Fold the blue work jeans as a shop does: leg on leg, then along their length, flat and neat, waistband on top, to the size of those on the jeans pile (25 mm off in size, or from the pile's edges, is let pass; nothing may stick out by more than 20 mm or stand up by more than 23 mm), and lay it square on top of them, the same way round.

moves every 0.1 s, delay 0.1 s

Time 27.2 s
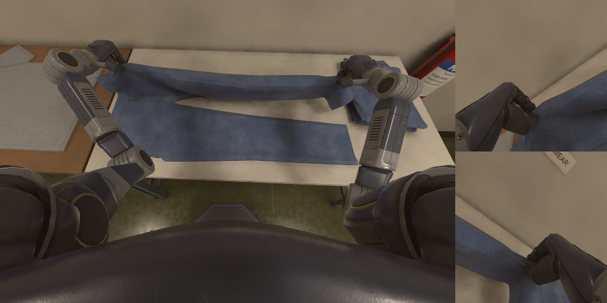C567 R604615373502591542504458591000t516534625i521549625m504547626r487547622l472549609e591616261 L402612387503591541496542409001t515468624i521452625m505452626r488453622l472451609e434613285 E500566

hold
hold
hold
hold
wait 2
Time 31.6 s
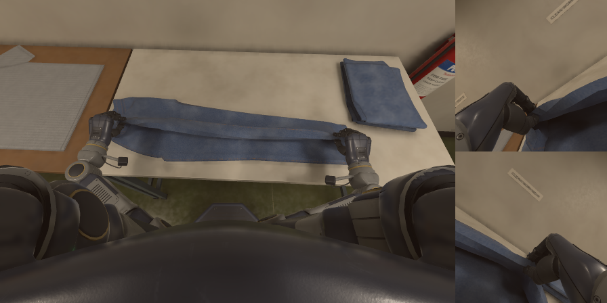C567 R602637324503565576503424565000t516534625i521549625m504547626r487547622l472549609e531625242 L400636341503565576497576435001t515467624i522452625m505451626r488453622l472451609e454628238 E500566

R501503494 L499505496
R501501496
R501500498501500500500
hold
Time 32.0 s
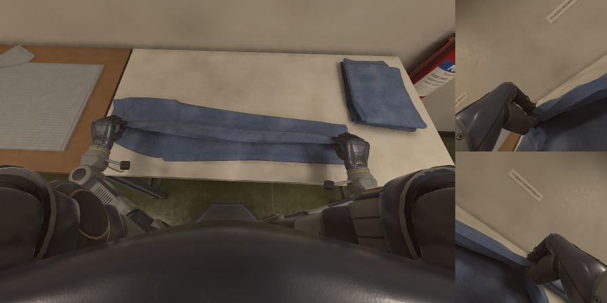C567 R601639322503564576503424564000t516534625i521549625m504547626r487547622l472549609e530624243 L400639339503564577497577436001t515467624i522452625m505451626r488453622l472451609e455628238 E500566

hold
hold
hold
R501499498
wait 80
R501501498499500500500 L499501497499500500500
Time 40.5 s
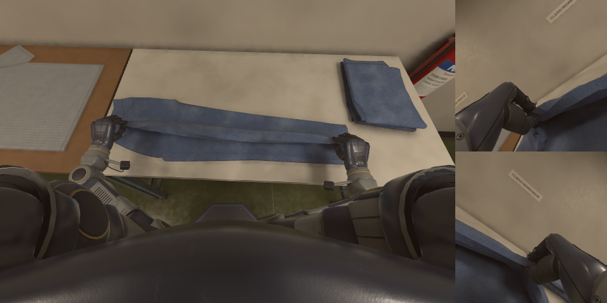C567 R601639321503564577503423564000t516534625i521549625m504547626r487547622l472549609e530624243 L400639339503564577497577436001t515467624i522452625m505451626r488453622l472451609e455628238 E500566

R502503497 L499503496
R502504496498500500500 L499505495498500501500
R501506495497500500500 L498506495497500501500
R501507494497500500500 L498506494497500500500
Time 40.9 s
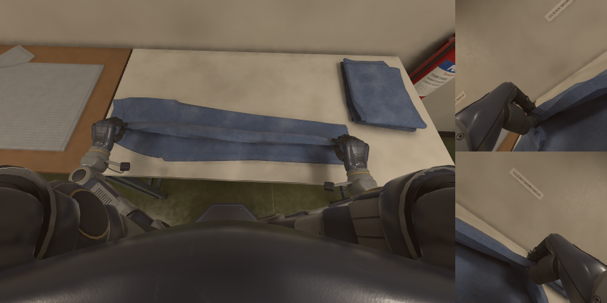C567 R602641321503566575503425566000t516534625i521549625m504547626r487547622l472549609e531624243 L399641338503566575497575434001t515467624i522452625m505451626r488453622l472451609e455628237 E500566

R502507494497500500500 L498506494497499500500
R502505495498500500500 L498506495497499500500
R502504496499500500500 L498504496
R501502497499500500500
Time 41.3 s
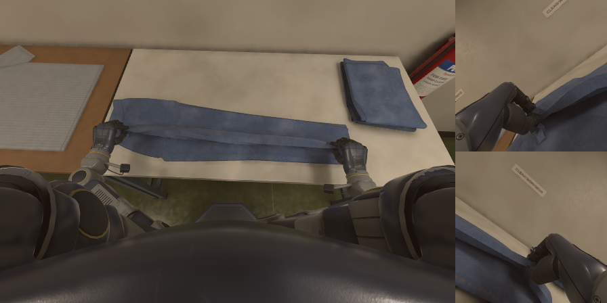C567 R602644319503569572503428569000t516534625i521549625m504547626r487547622l472549609e530624243 L399644336503569572497572431001t515468624i522452625m505451626r488453622l472451609e455628237 E500566

L499500498
hold
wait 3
Rt503536482i497480490m501491494r500502500l499502500 L499499498499500501500t504464483i497519491m500510494r500498500l499498500
R501499499499500499500t501519492i499499499m500506499r499509501l497512502 L499499498498500501500t502481493i499499500m499495499r499492500l497490502
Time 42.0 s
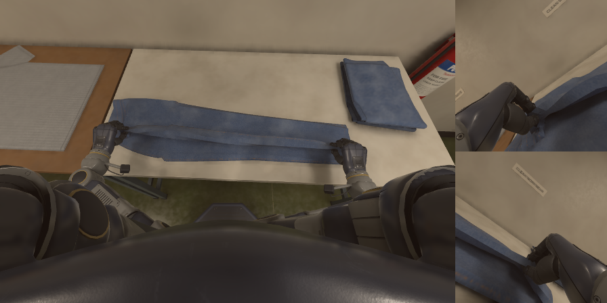C567 R602644318503570572503428569000t516534625i521549625m504547626r487547622l472549609e530624243 L399644336503569572497572431001t515468624i522452625m505451626r488453622l472451609e455627237 E500566

R502499498497500500500t499491499i500521501m500525500r499526502l497526502 L499498498498500500500t500508500i500478502m499475501r498474502l498472502
R501498498497500500500t498475500i500531500m500536502r498535501l501533500 L499498497497500500500t500521500i500467501m500468500r499464501l500469501
R501498497496500500500t498468501i499526499m500529500r500526499 L499498497495500500500t499529501i499472499m501475499r500473500
R500498497495500500500t499478500i499518498r501512498l503511498 L500498498495500500500t499520500i499481498m501486498r502487498l502491499
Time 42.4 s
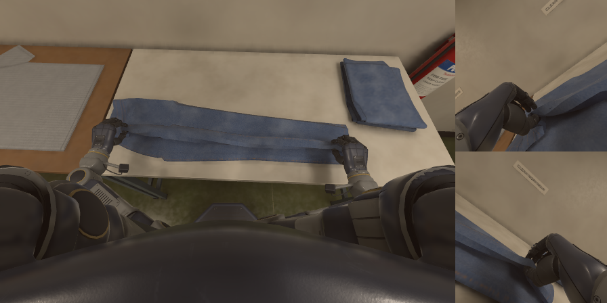C567 R602644318503572570503430572022t516530624i521566627m504568626r486569624l469572612e531625243 L399644335503572570497570428023t516471624i521435627m503431627r486431624l470428612e455628237 E500566

R500498498495500500500t500493500i500507499m500504498r502504499l501504499 L501497498495500500500t500507500i500493499m500494499r501496498l502494498
R500498498495500500500t500501500i500502500 L501497497495500500500m500497500
R500498498495500500500 L500497497495500501500
R500498498495500501500m500499500 L500498497494500501500t500499500
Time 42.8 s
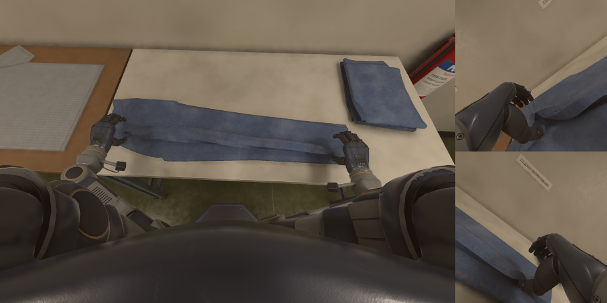C567 R602644317503577564503436577059t515509624i521583625m504584625r488583622l472585610e531625242 L399643334503577564497564423058t515490624i521417625m504417625r487417622l472416610e455628238 E500566

R500498497495500501500 L500498497494500500500
R500498497495500500500 L501497497495501500500
R500498497495500500500 L500497498495500500500
R500498498495500500500 L500498498495500500500
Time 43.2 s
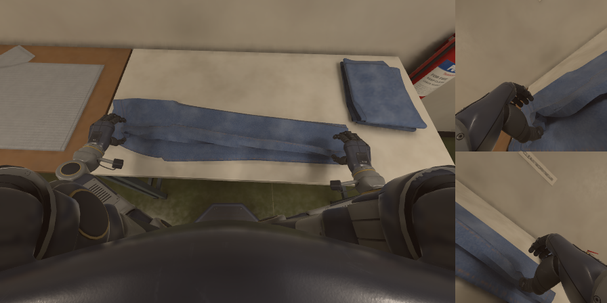C567 R602643316503582557503443582057t515511624i521583626m504583625r488583622l472585609e532625242 L399643333502582557496557418057t515489624i521417625m504417626r487416621l473415609e454628239 E500566

R500498498495500500500 L500498497496500500500
R500498498496500500500 L500498497496500500500
hold
R500499498499500500500 L500498499499500500500
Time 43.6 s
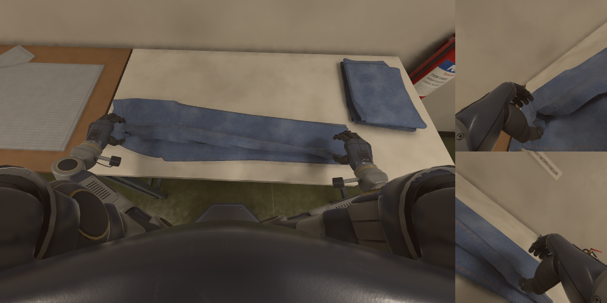C567 R602643315503586551503449586057t515511624i521583626m504583625r488583622l472585609e533625242 L398642332502586551496551414057t515489624i521417625m504417626r487416621l473415609e453628240 E500566

hold
hold
hold
hold
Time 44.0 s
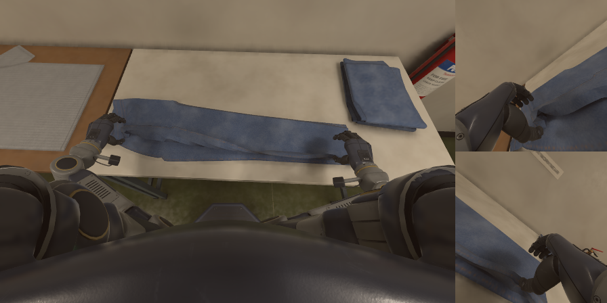C567 R602643315503586550503450586057t515511624i521583626m504583625r488583622l472585609e533625242 L398642332502587550496550413057t515489624i521417625m504417626r487416621l473415609e453628241 E500566

hold
hold
hold
hold
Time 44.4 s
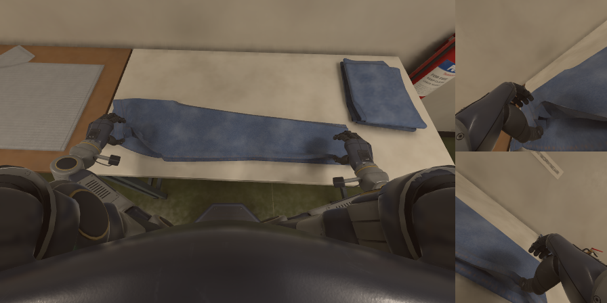C567 R602643315503586550503450586057t515511624i521583626m504583625r488583622l472585609e533625242 L398642332502587550496550413057t515489624i521417625m504417626r487416621l473415609e453628241 E500566

hold
hold
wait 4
R500500498499500500500t500497500i500503500m500503500r500503500l500503500 L500499498499500500500t500498500i500501500m500501500r500503500l500503500
R500500496499499500500 L500498498t501489499i500505499m500503499
